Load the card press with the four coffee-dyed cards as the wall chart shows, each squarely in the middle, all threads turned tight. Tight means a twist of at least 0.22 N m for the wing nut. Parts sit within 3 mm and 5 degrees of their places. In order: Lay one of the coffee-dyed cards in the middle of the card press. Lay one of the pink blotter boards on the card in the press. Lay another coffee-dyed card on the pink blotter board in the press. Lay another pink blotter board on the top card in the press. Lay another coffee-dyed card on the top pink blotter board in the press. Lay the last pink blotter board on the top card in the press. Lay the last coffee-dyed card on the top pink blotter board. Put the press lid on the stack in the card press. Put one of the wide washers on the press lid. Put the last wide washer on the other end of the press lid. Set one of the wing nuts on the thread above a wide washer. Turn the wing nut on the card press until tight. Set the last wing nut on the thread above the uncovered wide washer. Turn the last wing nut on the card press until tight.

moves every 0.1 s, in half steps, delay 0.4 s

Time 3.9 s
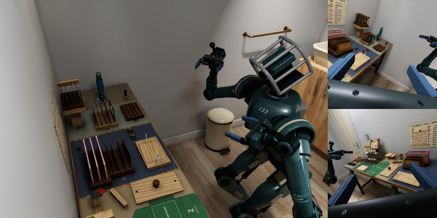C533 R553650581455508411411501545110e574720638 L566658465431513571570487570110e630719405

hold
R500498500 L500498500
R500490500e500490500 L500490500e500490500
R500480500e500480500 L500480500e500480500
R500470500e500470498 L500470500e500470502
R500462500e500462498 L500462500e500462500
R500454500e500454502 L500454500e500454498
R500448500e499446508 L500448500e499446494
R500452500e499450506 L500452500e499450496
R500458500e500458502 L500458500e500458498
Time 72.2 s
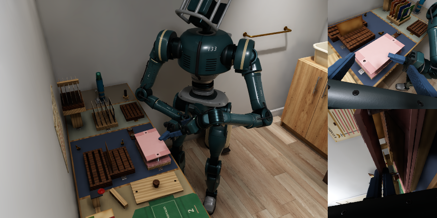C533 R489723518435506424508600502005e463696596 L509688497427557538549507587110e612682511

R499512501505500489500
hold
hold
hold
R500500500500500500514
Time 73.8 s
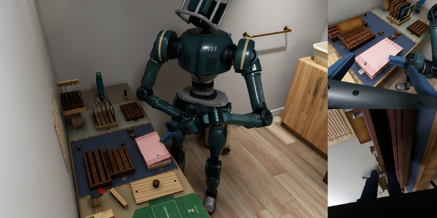C533 R492728519437519425520598508019e464697598 L509688497427557538549507587110e612682511

R450466477513500469500
R440474470513500469500
R434480468512500467500
R433482469512500467500
R433482469513500466500
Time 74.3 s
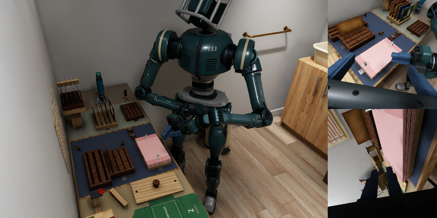C533 R492719519442535427537592514019e462696599 L509688497427557538549507587110e612682511

R433484469515500467500
R433484469515500467500
R433482469513500466500
R434484471513500466500
R434484471515500467500
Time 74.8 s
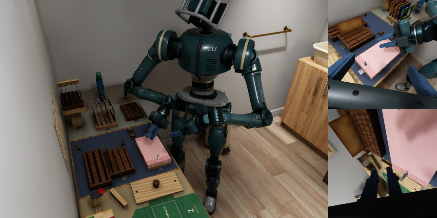C533 R475713510457560432563574525019e446687601 L509688497427557538549507587110e612682511

R436484469515500467500
R437484470513500466500
R434484471513500466500
R431484471513500466500
R431494471513500466500
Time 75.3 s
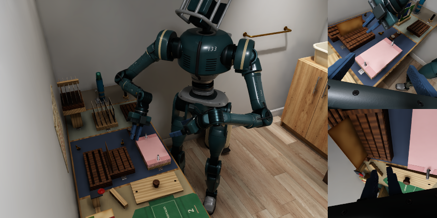C533 R456708502479578441581547533019e434674601 L509688497427557538549507587110e612682511

R427508469513500466500
R436516472511500471500
R453516480508500480500
R471512489505500489500
R487506496
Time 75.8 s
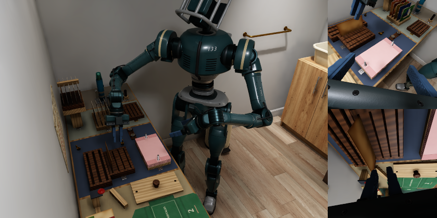C533 R437705493505588452591515538019e428666595 L509688497427557538549507587110e612682511

hold
R500500500500502500500
hold
R500500500500500500500
R501510501
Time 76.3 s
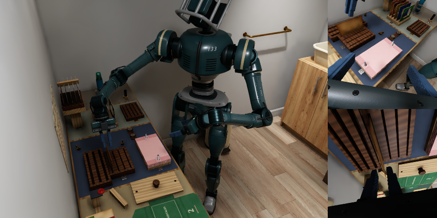C533 R428708489518588457592501538019e430665587 L509688497427557538549507587110e612682511

R501526501
R503540503
R504542501
R501532501
hold
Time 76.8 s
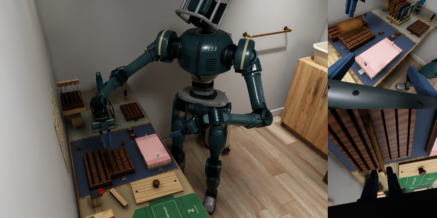C533 R428710489517588457592500538019e430665587 L509688497427557538549507587110e612682511

R500504500
hold
hold
R500500500500500500481
hold
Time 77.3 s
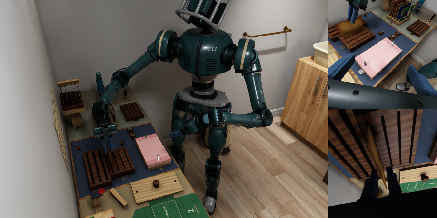C533 R429717489517588457593500538019e431668588 L509688497427557538549507587110e612682511

hold
hold
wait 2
R506492503
R506478503
R513460504500500503500
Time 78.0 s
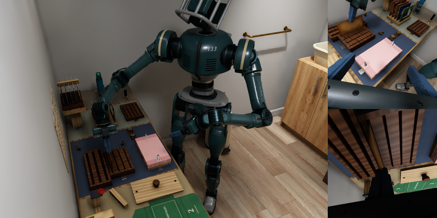C533 R428717489517588456593501538000e431668588 L509688497427557538550506587110e612682511

R521450509496500510500
R536454518492500520500
R549468524489502529500e484488540
R562484528488500533500e491498538
R573498534488500533500
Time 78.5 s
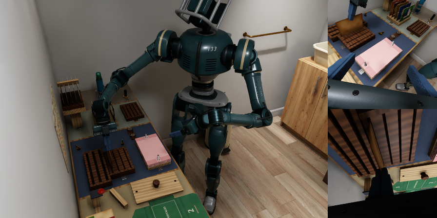C533 R429713489515588456592504538000e430667589 L509688497427557538550506587110e612682511

R583506538487500534500
R583508538485498533500
R583510538485498533500
R583512538485500536500
R580514535485500536500
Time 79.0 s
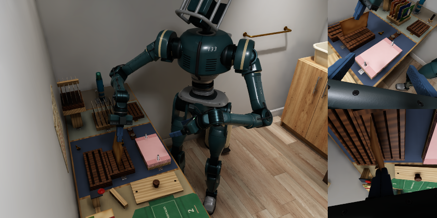C533 R443706497492584447588531536000e428666598 L509688497427557538550506587110e612682511

R576516533485500536500
R570520531485500536500
R560524527485500536500
R551528521485500536500
R546534519485498536500
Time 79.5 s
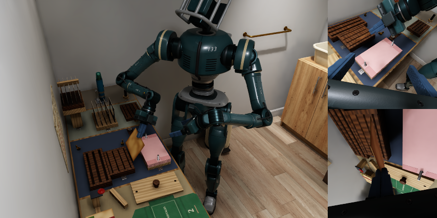C533 R466709507467569436573562530000e437678601 L509688497427557538550507587110e612682511

R539534515485498533500
R529532511489500526500
R519526507493500516500
R507518504
R501512501500500503500
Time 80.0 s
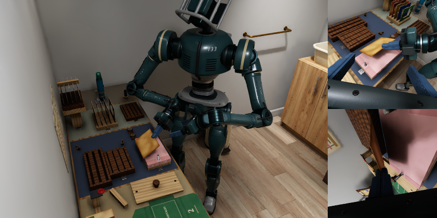C533 R482717514447546428548586519000e451690600 L509688497427557538550507587110e612682511

hold
hold
hold
R497502500
R499504501
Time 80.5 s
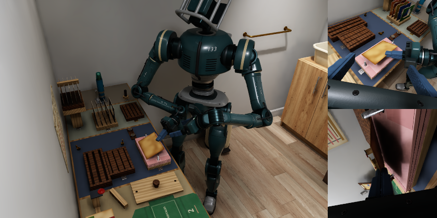C533 R486723516442534426536592514000e457694600 L509688497427557538550507587110e612682511

hold
R500500500500498497500
R500500500
R500500500500500500500
hold
R500500500500500500540
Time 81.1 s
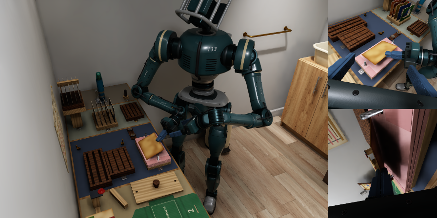C533 R486723516442534426535592514000e457694600 L509688497427557538549507587110e612682511

R500500500500500500540
R500500500500500500540
R500500500500500500535
hold
hold
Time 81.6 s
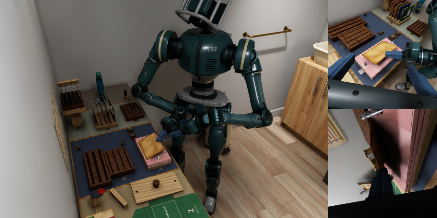C533 R486723516443534426536592514000e457694600 L509688497427557538549507587110e612682511

hold
hold
R501500501 L501500499
R509500503 L508496497501500501500
R519500507 L517492491503498503500
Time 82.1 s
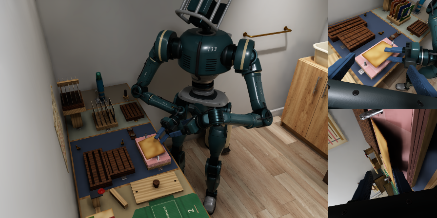C533 R486723516443534426536592514044e457694600 L509688497427557538549507587110e612682511

R530500512 L529486487503498506500
R540496516e522510494 L539482482504498507500e529500511
R541486517501500496500 L543480481504496507500e530500512
R534474513504500493500 L543480478506496508500
R516464501508496488500 L543480478504498510500
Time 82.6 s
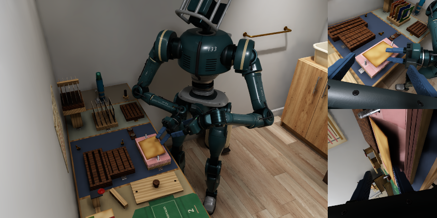C533 R489723517443534426536592514044e458694600 L512687496426555538549506587110e614682511

R497460489512492490500 L545480479504498510500
R485472478513484501500 L543480481504496507500
R482486469510476512500 L541482481504496507500
R481494465513474518500 L531486485504498507500
R481496465515472519500 L522490488
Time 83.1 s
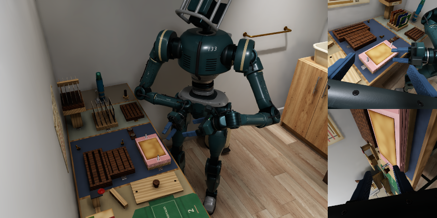C533 R496717520447541426541589519044e462696600 L524682490420547538546506589110e622681513

R482498464512472520500 L511494494
R482498466512472520500
R481496465512472520500e458464480
R482496464512472520500
R482498464513472518500
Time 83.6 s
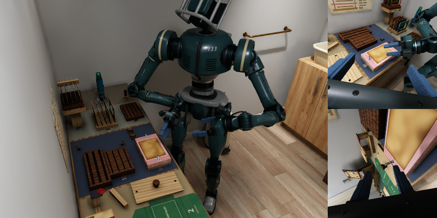C533 R492714511459544420523590538044e452690596 L533678486417542537543506590110e629680515

R482498466513472518500
R484496465512472520500
R486498465513472521500
R492502465515472519500
R498504465513472518500
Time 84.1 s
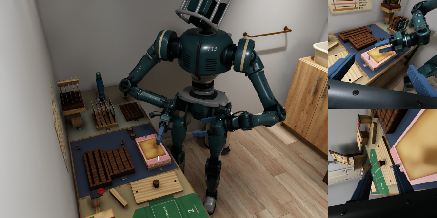C533 R487713502472547416495586550044e442681591 L533677486417542537543506590110e629679515

R502506466512472520500
R502508466512472520500
R502506466513472518500
R502506466515470519500
R503506465513470521500
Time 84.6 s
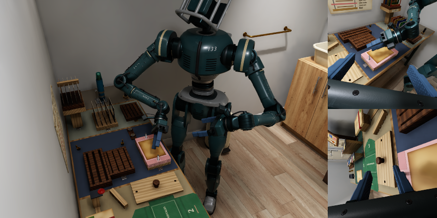C533 R485713492485553417465576555044e435672586 L533677486417542537543506590110e629679515

R503508465512472520500
R502508466513472518500e499462458
R502506466513472518500
R502506466512472520500
R502506466512472520500
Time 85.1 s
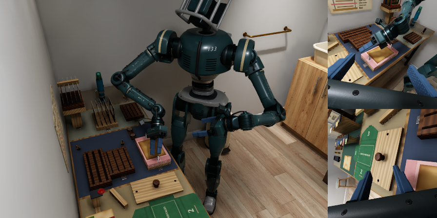C533 R486715483497561421437560549044e433665577 L533677486417542537543506590110e629679515

R505506466515472519500
R503506465515472519500
R502506466512472520500
R502506466512472520500
R502506466513472521500
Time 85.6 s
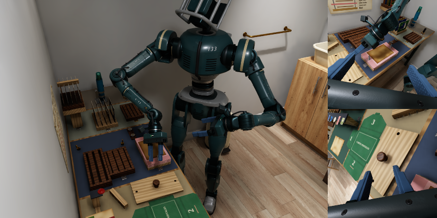C533 R486717473505570429416542535044e434655565 L533677486417542537543506590110e629679515

R502506466513472521500
R502506466513472518500
R502506466513472518500
R502506466513472521500
R503506467512472520500
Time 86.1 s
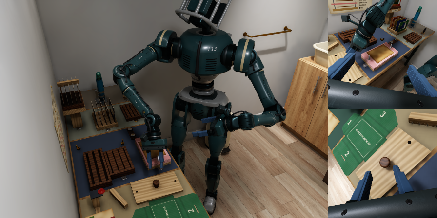C533 R487719464508579439403521514044e441644552 L533677486417542537543506590110e629679515

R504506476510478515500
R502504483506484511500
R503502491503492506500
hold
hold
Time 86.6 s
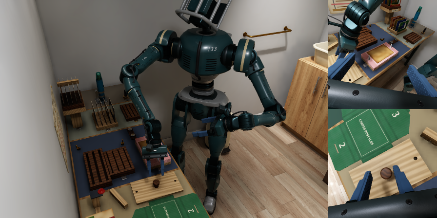C533 R488721455508587451401503490044e452638542 L533678486417542537543506590110e629679515

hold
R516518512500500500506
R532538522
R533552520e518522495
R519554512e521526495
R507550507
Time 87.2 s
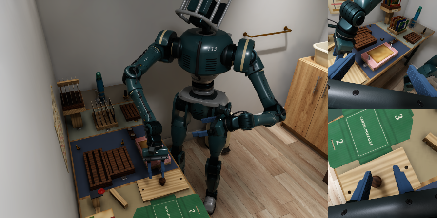C533 R488721453507588453401500485044e456639540 L533677486417542537543506590110e629679515

R501538501
R500520500
hold
hold
hold
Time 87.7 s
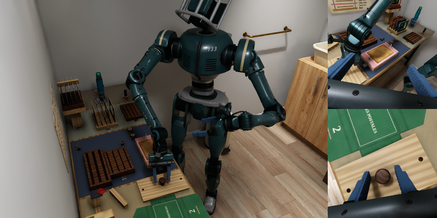C533 R494734457507588454401500485050e460646539 L533677486417542537543506590110e629679515

R500500500500500500460
R500500500500500500460
R500500500500500500460
R500500500500500500462
hold
hold
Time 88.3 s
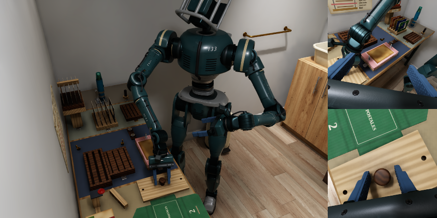C533 R494737457507588453401500485047e461648539 L533677486417542537543506590110e629679515

R500492500
R500478500
R499456501500502500500
R496442507500508500500
R492434514499516499500
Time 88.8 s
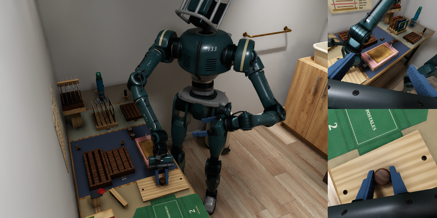C533 R494737457507588454401500485031e461648539 L533677486417542537543506590110e629679515

R486440526499526499500
R481448534500534500500e472454509
R481454537500536500500
R484466540500536500500
R487480546500538500500
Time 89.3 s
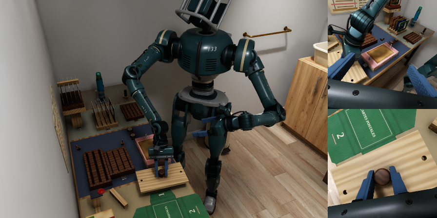C533 R493723460503588453400500494031e455639540 L533677486417542537543506590110e629679515

R487494548500538500500
R487500548500538500500
R488502550500538500500
R488500550500538500500
R490500551500538500500
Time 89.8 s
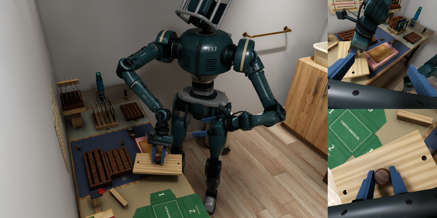C533 R488715471486588455404500529031e449631543 L533677486417542537543506590110e629680515

R488502550500538500500
R489502553501538499500e497504503
R489500553501538499500e497502503
R490500551500538500500e497506503
R490502551500538500500e496508504
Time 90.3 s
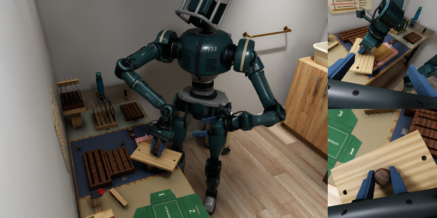C533 R485715485471588462420500560031e446632545 L533677486417542537543506590110e629680515

R488500550500536500500
R490500551500538500500
R490500551500538500500
R490500551500538500500
R493500543500532500500
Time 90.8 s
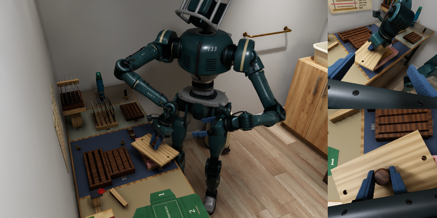C533 R482715499460588475447500585031e445633546 L533677486417542537543506590110e629680515

R494500533500524500500
R496500521500514500500
hold
hold
R500498500501500501500
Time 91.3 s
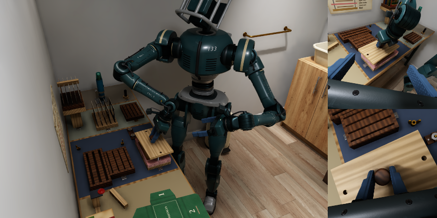C533 R479716511454588489478500597031e443637548 L533678486417542537543506590110e629679515

hold
R500498500500500500500
R499502499
R497506500
R494508503501498499500
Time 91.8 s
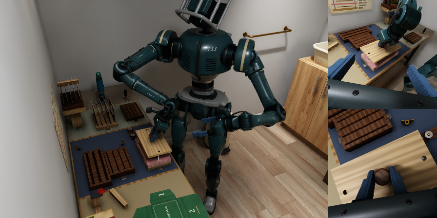C533 R479716513453588492482500598031e442637549 L533678486417542537543506590110e629679515

R493508502
R493508502501500499500
R496508502
R499508501
R500508500
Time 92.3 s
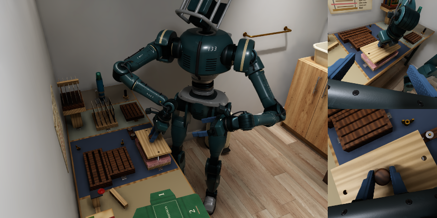C533 R478717513454589492481499598031e442638550 L533677486417542537543506590110e629679515

R501508501
R501510501
R500510500
R500508500
R500508500
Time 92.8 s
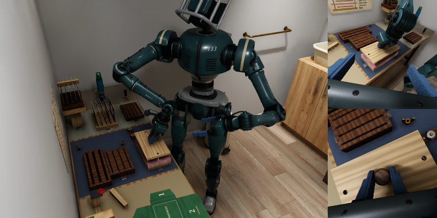C533 R477720514455589492481499598031e441639550 L533677486417542537543506590110e629679515

R501508499
R501510499
R500510500
R500508500
R500508500
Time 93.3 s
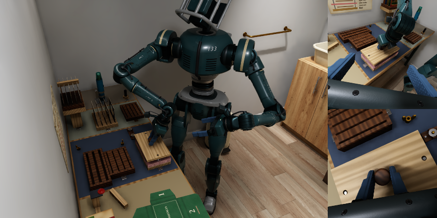C533 R477722514455589492481499598031e442641550 L533677486417542537543506590110e629679515

R501508501
R501510501
R500510500
R500508500
R500498500
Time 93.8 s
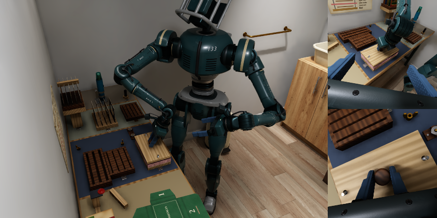C533 R477725514455589492481499598031e443642550 L533677486417542537543506590110e629679515

hold
hold
hold
hold
hold
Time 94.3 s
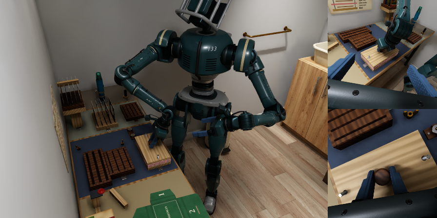C533 R477727514455589492481499598031e443643550 L533678486417542537543506590110e629679515

R500500500500500500515
hold
hold
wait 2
R500492500
R499480501
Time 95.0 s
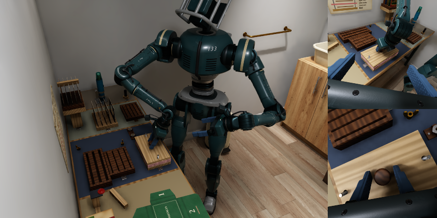C533 R477727514455589492481499598046e443643550 L533677486417542537543506590110e629679515

R492468512500496500500
R481460526497492500500
R466466545497488500500
R451478561500486500500
R445492569501484501500
R442502572501482501500
